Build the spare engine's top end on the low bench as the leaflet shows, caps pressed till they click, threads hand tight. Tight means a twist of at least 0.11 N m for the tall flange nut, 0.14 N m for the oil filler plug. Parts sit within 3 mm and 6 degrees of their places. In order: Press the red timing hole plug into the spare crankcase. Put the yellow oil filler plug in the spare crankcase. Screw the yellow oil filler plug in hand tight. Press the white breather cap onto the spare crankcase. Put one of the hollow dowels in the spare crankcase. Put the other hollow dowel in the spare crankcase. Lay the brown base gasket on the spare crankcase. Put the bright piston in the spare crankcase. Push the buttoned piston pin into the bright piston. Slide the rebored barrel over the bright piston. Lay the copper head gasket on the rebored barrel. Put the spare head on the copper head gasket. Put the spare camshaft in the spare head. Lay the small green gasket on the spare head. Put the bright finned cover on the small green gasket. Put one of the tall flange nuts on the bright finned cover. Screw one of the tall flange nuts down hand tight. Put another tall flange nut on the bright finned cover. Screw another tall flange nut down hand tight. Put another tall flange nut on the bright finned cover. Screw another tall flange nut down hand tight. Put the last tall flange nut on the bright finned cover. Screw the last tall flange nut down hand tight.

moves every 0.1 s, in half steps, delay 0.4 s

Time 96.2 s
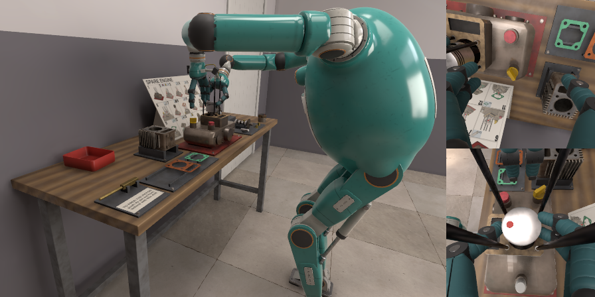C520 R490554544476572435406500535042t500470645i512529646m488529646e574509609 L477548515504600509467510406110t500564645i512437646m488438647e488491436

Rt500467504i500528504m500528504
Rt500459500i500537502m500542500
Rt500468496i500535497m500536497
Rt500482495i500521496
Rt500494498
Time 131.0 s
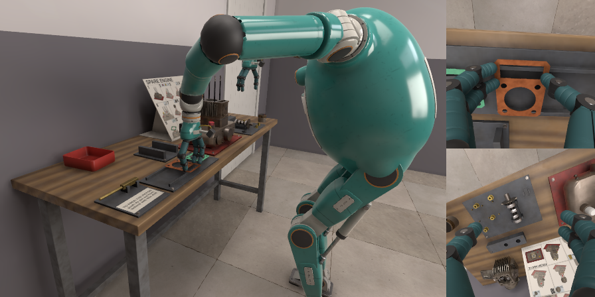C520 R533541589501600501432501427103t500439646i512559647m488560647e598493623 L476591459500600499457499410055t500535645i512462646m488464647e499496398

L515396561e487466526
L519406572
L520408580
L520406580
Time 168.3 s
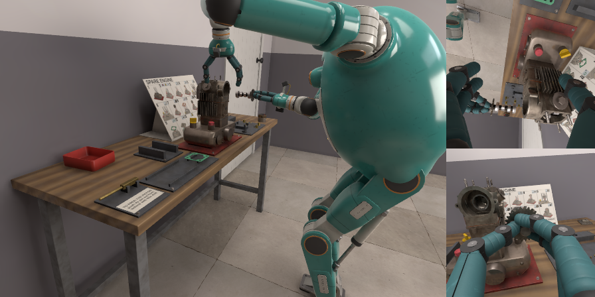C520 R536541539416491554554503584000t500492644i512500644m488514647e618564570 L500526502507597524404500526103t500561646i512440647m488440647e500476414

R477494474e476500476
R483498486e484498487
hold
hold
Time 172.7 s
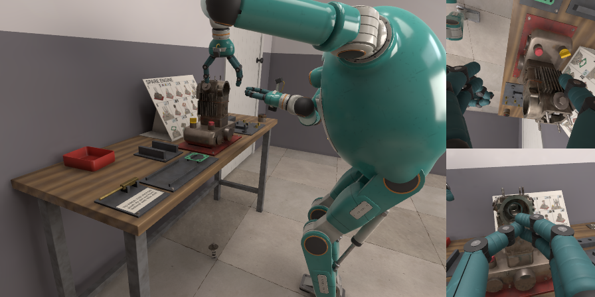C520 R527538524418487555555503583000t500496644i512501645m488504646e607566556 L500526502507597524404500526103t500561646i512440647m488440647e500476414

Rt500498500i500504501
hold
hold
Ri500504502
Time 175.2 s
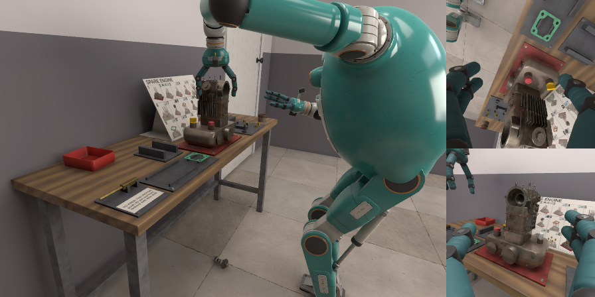C520 R556549544403485483487477596117t500431645i512566647m488565647e658520608 L494536486504599515400504499103t500561646i512440647m488440647e503478402

R555574537533476434500 L482530452490476502500
R540554527519490454500 L490518471494484501500
R523538516511500470500e510506498 L494510485497492500500e499502494
R518532509506504479500e525526494 L494508488497494500500e503494497
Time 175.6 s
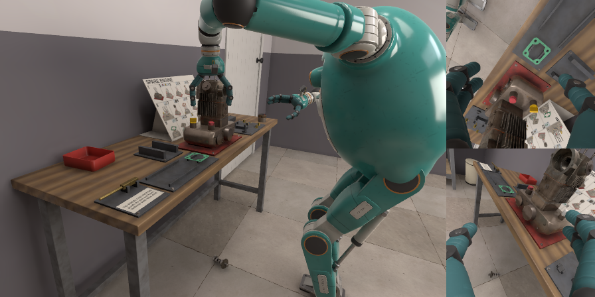C520 R568560550418531451442459571116t500432645i512566647m488566647e657491613 L490542475503600508402504482103t500561646i512440647m488440647e505479398

R519530508505504481500e528530494 L496506489499494502500e503492497
R515528510505504481500e519526495 L497506487497496500500e503498493
R514526508505504481500e514524496 L496506489497496500500e502502494
R518536509506506477500e513532497 L493510487497494500500
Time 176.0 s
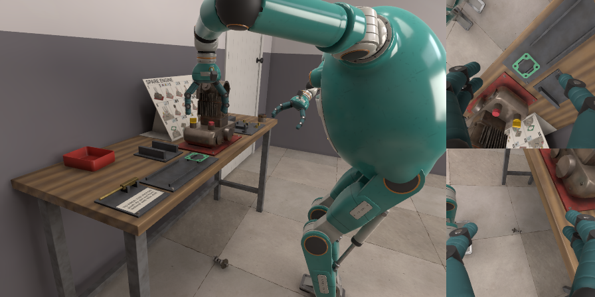C520 R577574556442566452423474558116t500433645i512566647m488566647e657484613 L487547467501600504405502469103t500561646i512440647m488440647e507479394

R533566516510514465500e519564492 L492514478496488502500
R545596521513522452500 L490514474496486502500
R548612521516530449500 L494512482497492500500
R545614518519536451500
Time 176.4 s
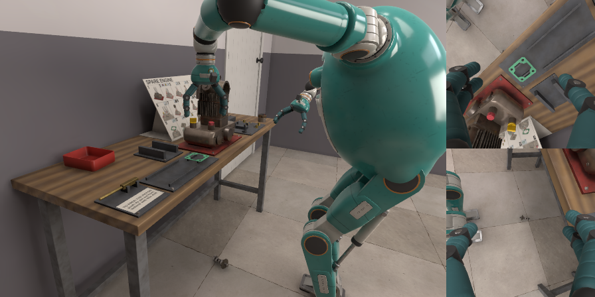C520 R581581558451576457421483559116t500433645i512566647m488566647e660490612 L486549465501600502406502465103t500561646i512440647m488440647e507479393

R544618515524540455500
R542620511527542457500
R535610508527540463500
R526592506525536472500
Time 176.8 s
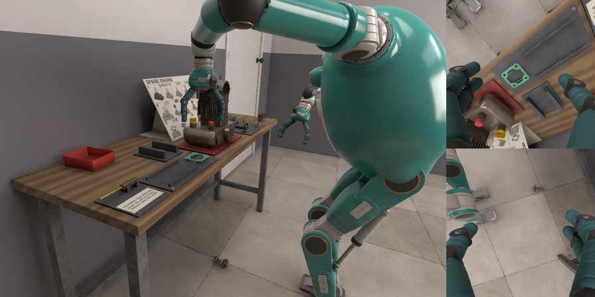C520 R591602562473592472431501572116t500433645i512566647m488566647e664514607 L485551461500600500409500459103t500561646i512440647m488440647e508479391

R516552503515520484500
R506516499
R500502500501500498500
R500500500
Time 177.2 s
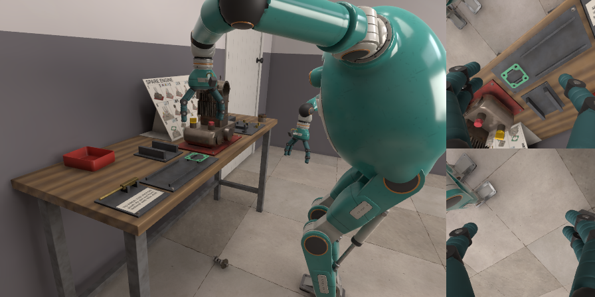C520 R599624565494599492453504588116t500433645i512566647m488566647e663533599 L485551461500600500409500459103t500561646i512440647m488440647e508479391

hold
hold
hold
B500500505
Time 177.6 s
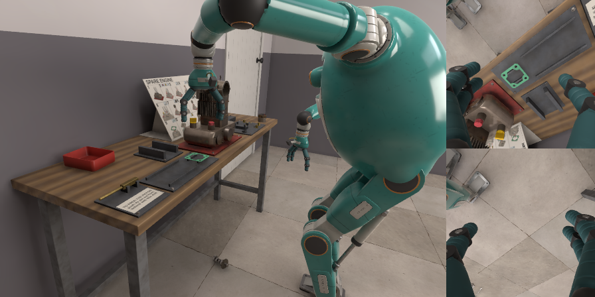C520 R601631566500600499461501592116t500433645i512566647m488566647e661540595 L485551461500600500409500459103t500561646i512440647m488440647e508479391

B499502518
B498503536
B496504551
B496505561
B496506567
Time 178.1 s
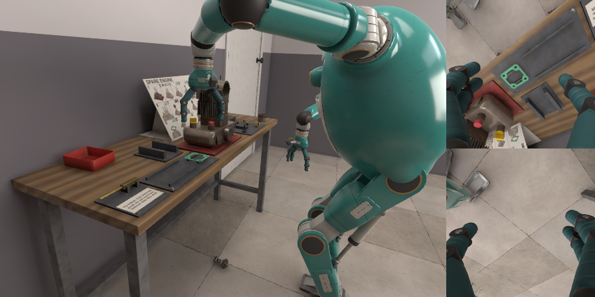C520 R600631565500600499460501592116t500433645i512566647m488566647e661540595 L485551459500600500409500458103t500561646i512440647m488440647e508479391

B496506567
B496505561
B496504549
B498503533
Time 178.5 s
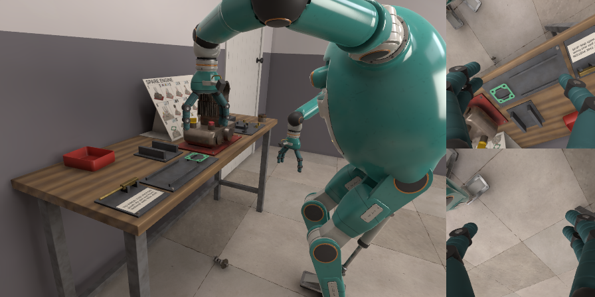C520 R584630557500600499444501583116t500433645i512566647m488566647e638540598 L491551432500600500418500442103t500561646i512440647m488440647e527479368

B499501515
hold
hold
hold
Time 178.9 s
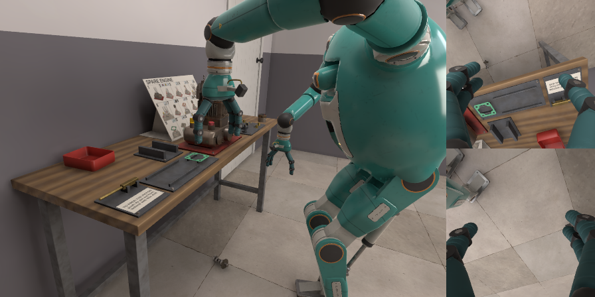C520 R574630549501600500433501574116t500433645i512566647m488566647e623540597 L499551412500600500427500431103t500561646i512440647m488440647e542479355

hold
hold
R500504500 L500504500
R503510500e505512497 L502512501e498518499
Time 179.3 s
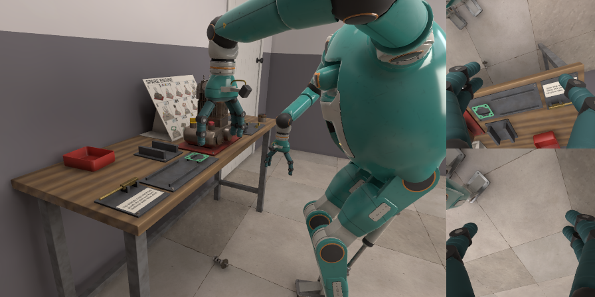C520 R573631549501600500432501573116t500433645i512566647m488566647e620540597 L500551410500600500428500430103t500561646i512440647m488440647e545479353

R504516498e509524495 L502520501e497534495
R504522498500500497500e511532496 L501526498500500497500e497542495
R503528500e508536496 L500528497e497544495
R502536501e507540498 L500536500e495550493
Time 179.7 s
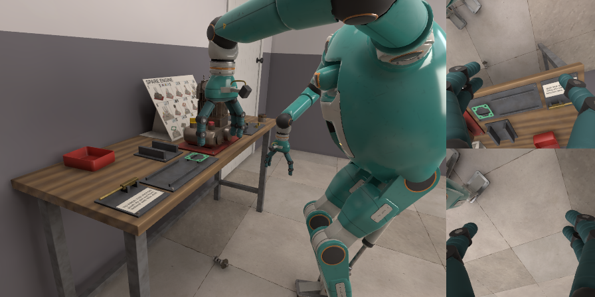C520 R573632549501600500432501573116t500433645i512566647m488566647e620541596 L499552410500600500428500430103t500561646i512440647m488440647e545481353

R502540501e507544498 L500540500e495554493
R500544500e508548496 L500542500e497556495
R498548499e509552492 L500548500e497558495
R498548499e506550492 L500550500e495556496
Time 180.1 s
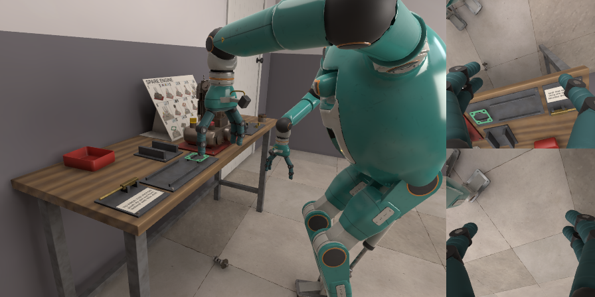C520 R574637548502600499432502573116t500433645i512566647m488566647e622546595 L500558410502600500428501430103t500561646i512440647m488440647e544488352

R500544500e505546497 L500544500e497552497
R499544502e505546497 L500542500e498552496
R499542502e505546497 L500542500e498550496
R499544502e504546495 L500544500e497550497
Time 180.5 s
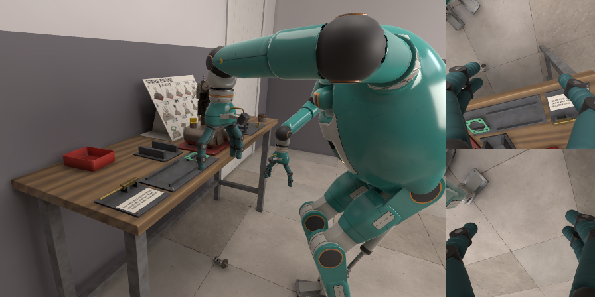C520 R574647548502600499432502573116t500433645i512566647m488566647e623556594 L500568410501600500428501430103t500561646i512440647m488440647e543500351

R498544499e504544495 L500542500e497550497
R498542499e504542495 L500540500e497546497
R500538500e505540497 L500538500e497544497
R500540500e505540497 L500542500e497544497
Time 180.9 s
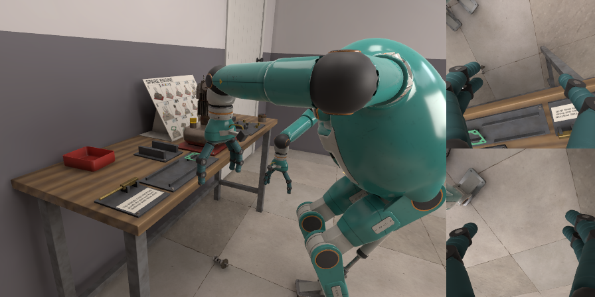C520 R574658548502600499432502573116t500433645i512566647m488566647e625569593 L500579410501600500428501430103t500561646i512440647m488440647e542514350

R500542500e504540495 L500542500e497546497
R499540502e503540497 L499540502e497544497
R500542500e504542495 L500542500e497544497
R500542500e504542495 L498542499e497546497
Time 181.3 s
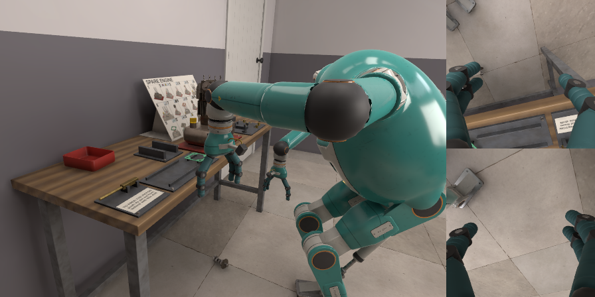C520 R574665548502600499432502573116t500433645i512566647m488566647e625576592 L500587410501600500428501430103t500561646i512440647m488440647e542521349

R500542500e504542495 L498542499e497544497
R500540500e503540497 L500540500e494544498
R500540500e503540497 L500540500e495544496
R500540500e503540497 L500542500e495544496
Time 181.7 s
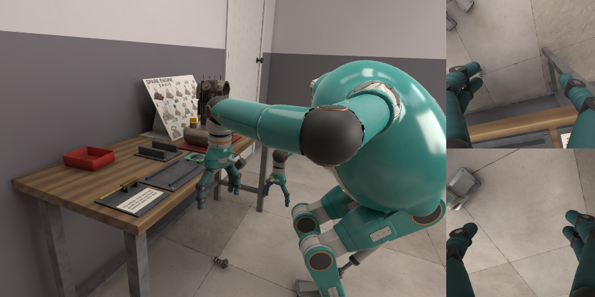C520 R573674548502600499432502573116t500433645i512566647m488566647e626585591 L500596410501600500428501430103t500561646i512440647m488440647e541531349

R500540500e503542497 L500542500e494544498
R500544500e503544497 L500544500e494548498
R500544500e503544497 L500544500e494548498
R498544499e503544497 L500544500e494548498
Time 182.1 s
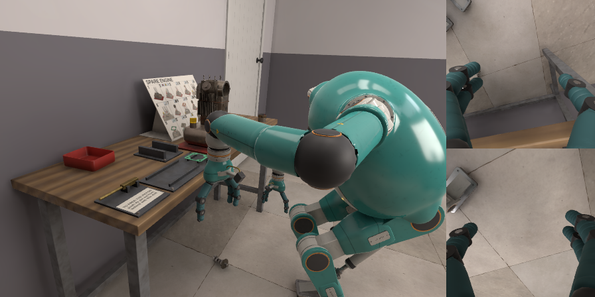C520 R573683548502600499432502573116t500433645i512566647m488566647e627594591 L500605410501600500428501430103t500561646i512440647m488440647e541541348

R500542500e503544497 L500542500e494548498
R500544500e503544497 L499544502e493548497
R500544500e503544497 L499544502e493548497
R500540500e503542497 L498540499e494546495
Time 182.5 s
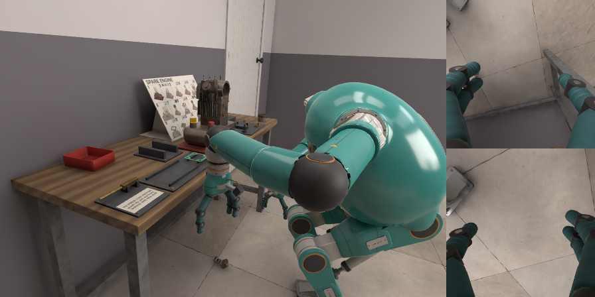C520 R573694548502600499432502573116t500433645i512566647m488566647e627605590 L500615410501600500428501430103t500561646i512440647m488440647e539553347

R500540500e503542497 L501540498e495544496
R500542500e503542497 L500540500e493544497
R500544500e504544495 L499542502e493546497
R498540499e504542495 L500540500e493546497
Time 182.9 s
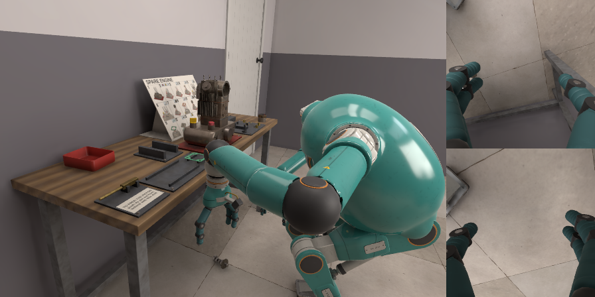C520 R573703548502600499432502573116t500433645i512566647m488566647e628615589 L499624410501600500428501430103t500561646i512440647m488440647e538564347

R498540499e504542495 L500540500e495544496
R499540502e504540495 L500540500e495542496
R499538502e504538495 L500538500e495540496
R500538500e505538494 L500538500e495538496
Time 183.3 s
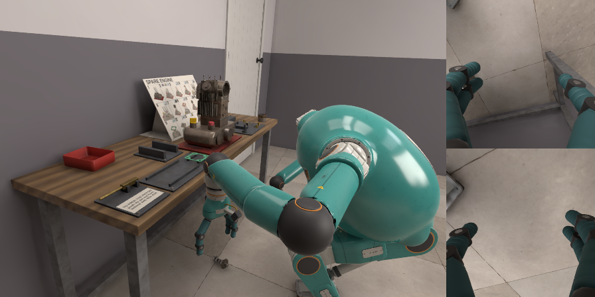C520 R573712548502600499432502573116t500433645i512566647m488566647e628624588 L499633410501600500428501430103t500561646i512440647m488440647e536573346

R500540500e506538492 L500538500e495538496
R497538500500500503500e508538491 L500536500e497538497
R497534500e508536491 L500534500499500502500e498538496
R500530500e508534491 L500530500e497534497
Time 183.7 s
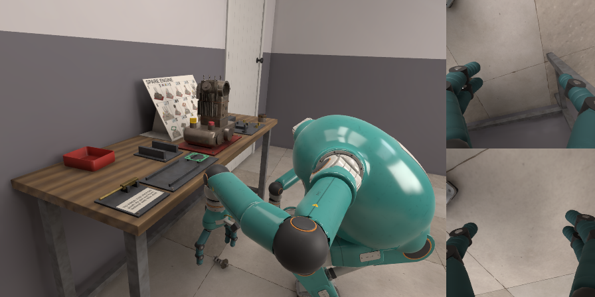C520 R573719548502600499432502573116t500433645i512566647m488566647e629630588 L499640410501600500428501430103t500561646i512440647m488440647e536580345

R500524500e509528489 L500522500e500528497
R500518500e508520486 L500518500e501522498
R500512500e508514486 L500514500e503516500
R502508501e506510487 L500508500e503510500
